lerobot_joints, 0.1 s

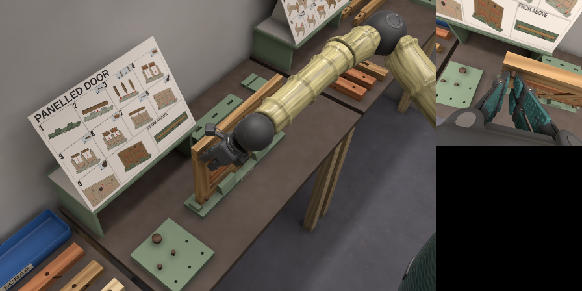R joints 113 26 80 111 -105 -81 89, 749 42 252, 55 -3 -83, -5 -100 0, 12. Torso joints 560. Camera 285 661 1187, 38 -54 -75, -81 -58 0
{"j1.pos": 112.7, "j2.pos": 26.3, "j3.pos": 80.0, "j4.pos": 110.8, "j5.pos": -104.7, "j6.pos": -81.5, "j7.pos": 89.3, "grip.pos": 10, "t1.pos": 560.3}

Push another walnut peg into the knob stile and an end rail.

{"j1.pos": 112.8, "j2.pos": 26.4, "j3.pos": 79.8, "j4.pos": 111.5, "j5.pos": -105.4, "j6.pos": -81.4, "j7.pos": 90.2, "grip.pos": 0, "t1.pos": 561.4}
